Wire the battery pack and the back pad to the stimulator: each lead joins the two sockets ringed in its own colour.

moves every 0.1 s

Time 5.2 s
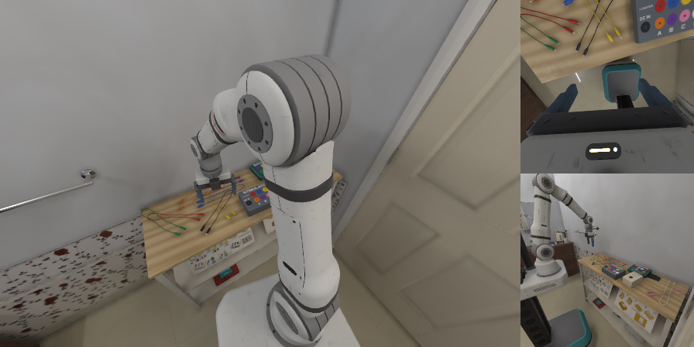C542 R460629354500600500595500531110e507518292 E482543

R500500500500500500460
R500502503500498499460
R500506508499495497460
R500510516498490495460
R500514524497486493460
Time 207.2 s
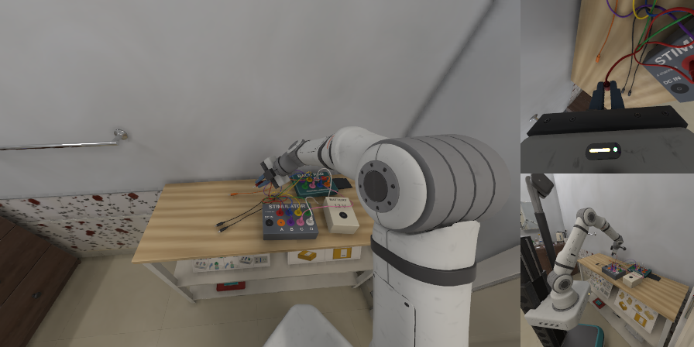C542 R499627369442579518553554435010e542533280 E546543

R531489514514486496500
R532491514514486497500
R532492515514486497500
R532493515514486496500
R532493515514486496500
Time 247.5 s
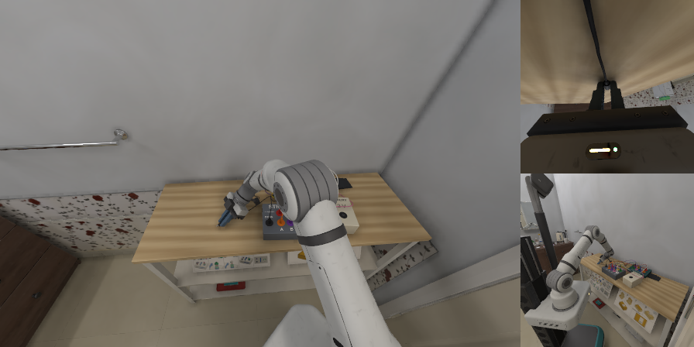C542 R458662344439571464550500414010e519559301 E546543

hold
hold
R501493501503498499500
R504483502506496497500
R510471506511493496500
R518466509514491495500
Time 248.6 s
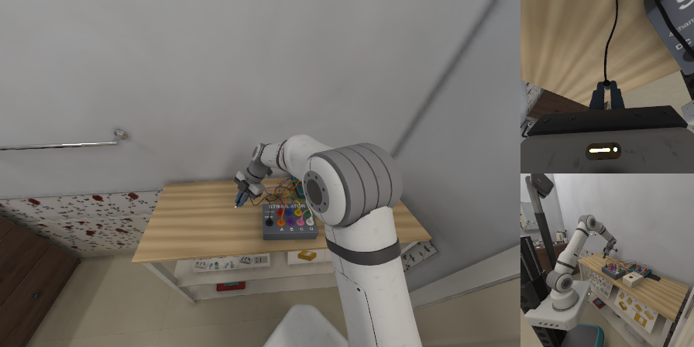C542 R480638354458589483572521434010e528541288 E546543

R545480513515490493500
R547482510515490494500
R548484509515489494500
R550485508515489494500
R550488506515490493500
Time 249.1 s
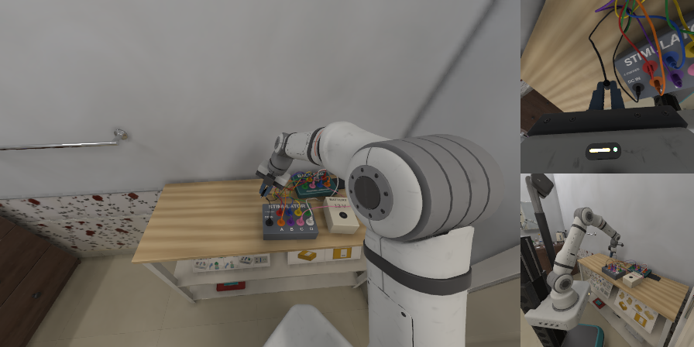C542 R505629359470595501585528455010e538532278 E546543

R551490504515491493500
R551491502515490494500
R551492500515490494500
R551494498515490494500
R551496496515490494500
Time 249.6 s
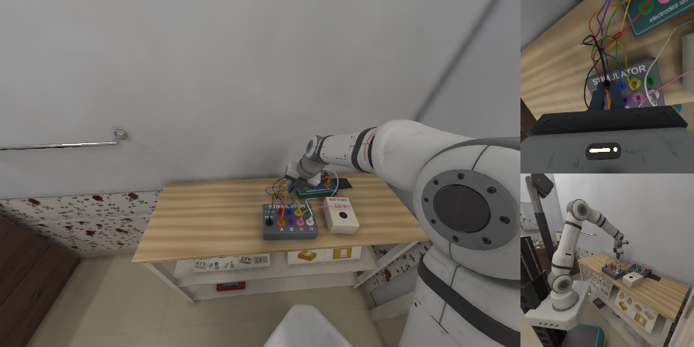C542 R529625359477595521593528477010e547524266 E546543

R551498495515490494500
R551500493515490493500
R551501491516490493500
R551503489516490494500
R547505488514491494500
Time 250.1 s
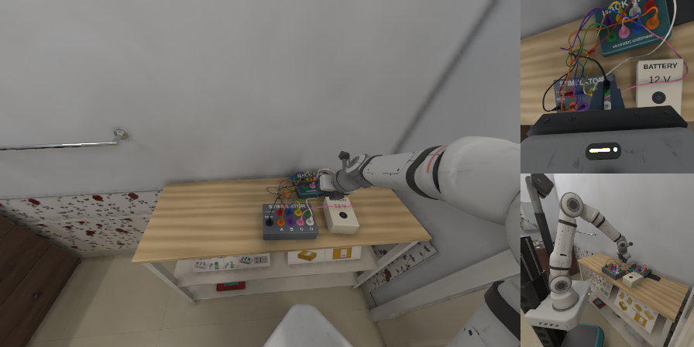C542 R559626354481587545598519503010e554520255 E546543

R530504492509495495500
R511502497503498498500
hold
hold
hold
hold
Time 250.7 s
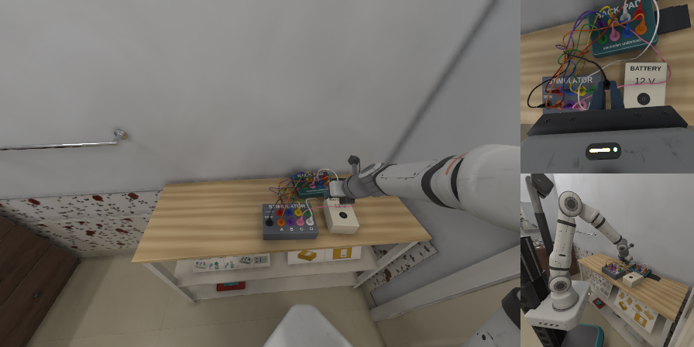C542 R564627353482586549598516507010e556519253 E546543

hold
R499499500
hold
hold
hold
R518504494506496498500
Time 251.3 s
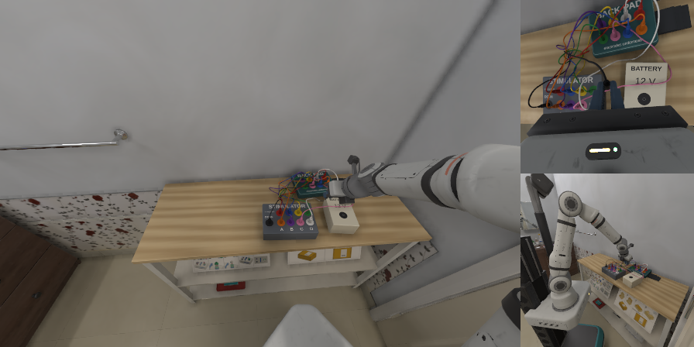C542 R564627352482585549598516508010e556519253 E546543

R535509487511492496500
R541512484514491495500
R535514485513491494500
R526517488512492494500
R518518491511493495500
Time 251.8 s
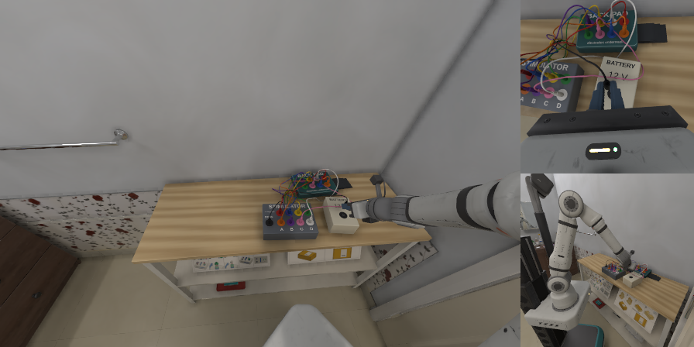C542 R581634345480574564597504525010e564520253 E546543

R510514496509495496500
hold
R500501499
R499499499500499500500
hold
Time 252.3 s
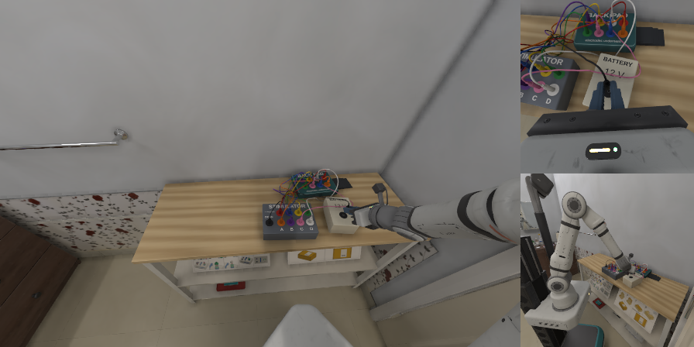C542 R583637344480571568596500529010e567521255 E546543

hold
hold
R501508500
R501515499
R501515499
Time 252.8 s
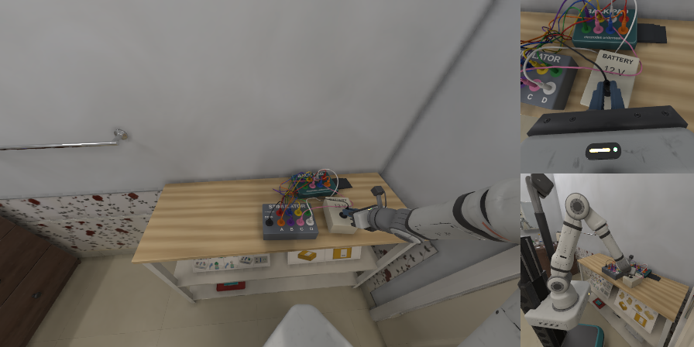C542 R583640344480571567596500529010e568523258 E546543

R500509499
R500505500
R500504501
R500504501
R500505500
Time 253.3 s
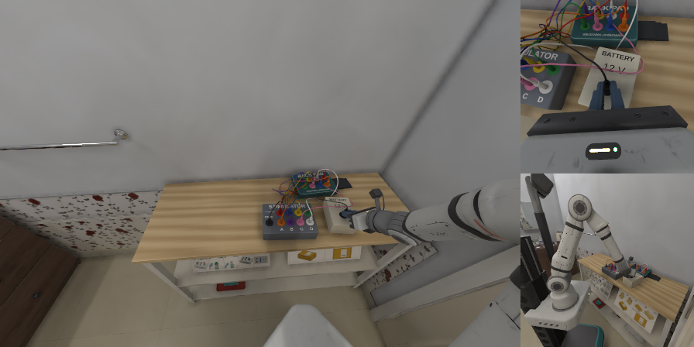C542 R583643344480570568596500529010e570524260 E546543

hold
hold
hold
R500506500
R500509501
R500512501
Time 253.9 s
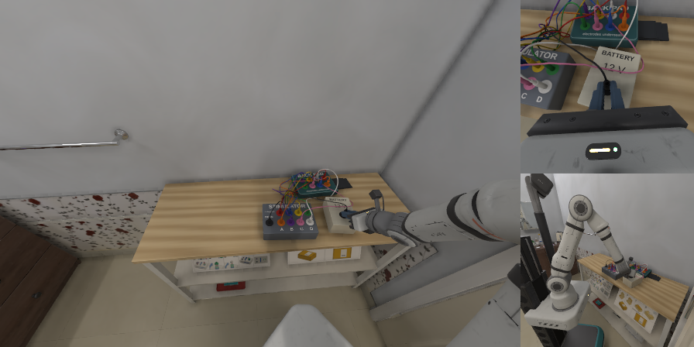C542 R583644345479570568596500529010e571524261 E546543

R500513501
R500510501
hold
R500506500
R500504500
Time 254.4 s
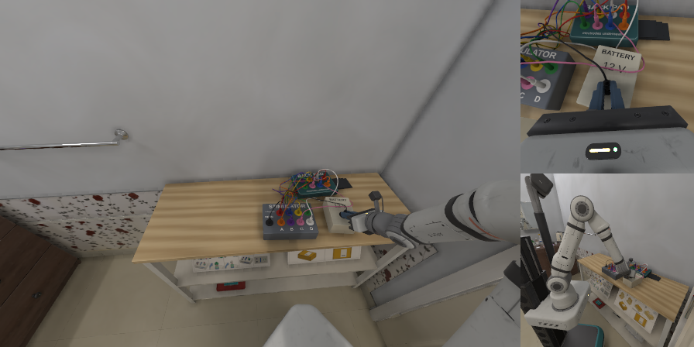C542 R583645345479569569596500529010e571525262 E546543

R500503500
hold
hold
R500503500499500500510
hold
hold
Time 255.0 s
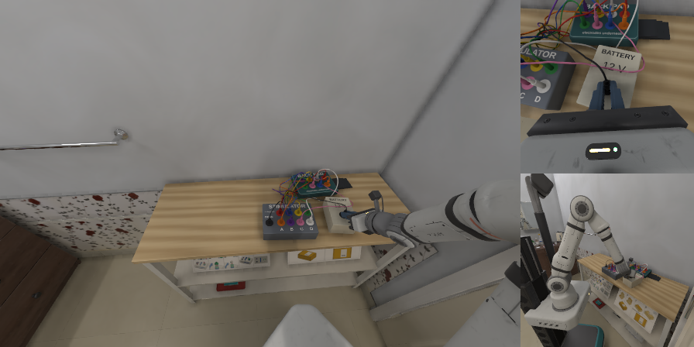C542 R583645344479570568596500529010e571525262 E546543

hold
R500499500
R501492495
R504485488
R507474478
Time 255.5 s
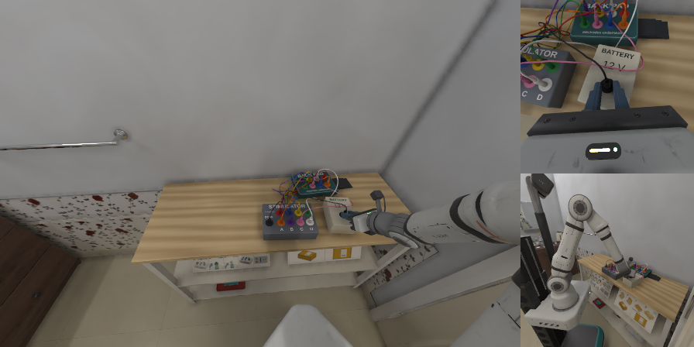C542 R583642342479571568596500529020e570523258 E546543

R509466472
R509460469
R510459467500500500513
R510458467
R511459466499500500529
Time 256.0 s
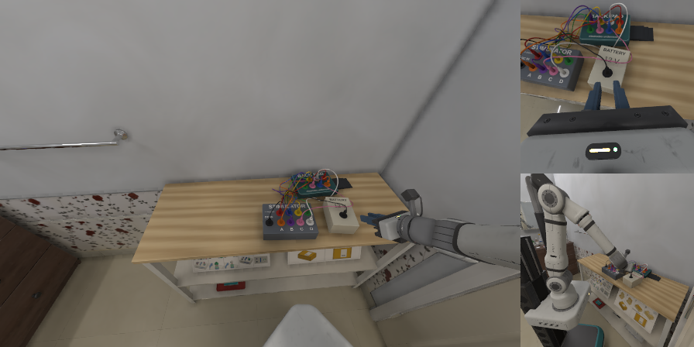C542 R588623326480570568596500529025e559516235 E546543

R510462468
R509465472500500500532
R507472479500500500500
R505480485
R503490492
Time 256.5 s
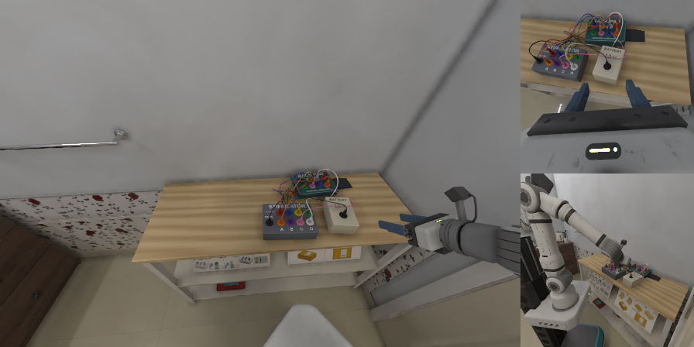C542 R592606313480571568596500529066e547514221 E546543

hold
hold
R500500501
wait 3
R501500500
hold
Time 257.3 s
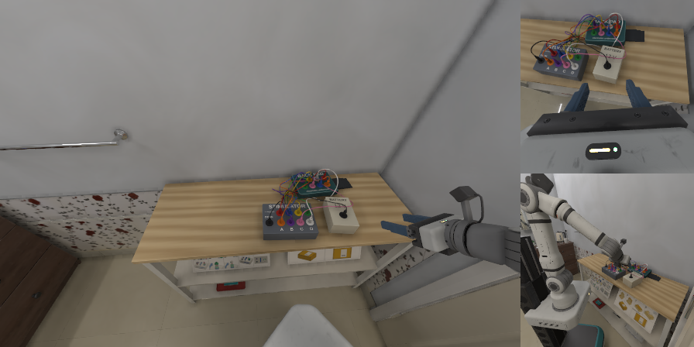C542 R593606312480571568596500529066e546514220 E546543

hold
hold
hold
hold
hold
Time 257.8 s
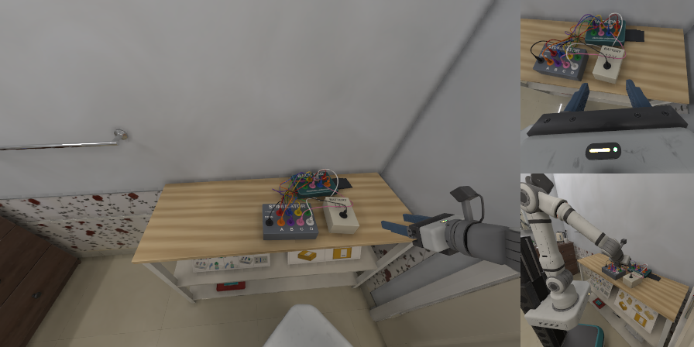C542 R593606312480571568596500529066e546514220 E546543

hold
hold
hold
hold
hold
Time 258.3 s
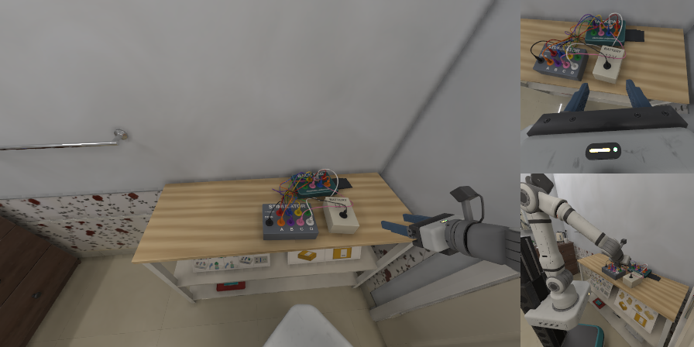C542 R593606312480571568596500529066e546514220 E546543

done
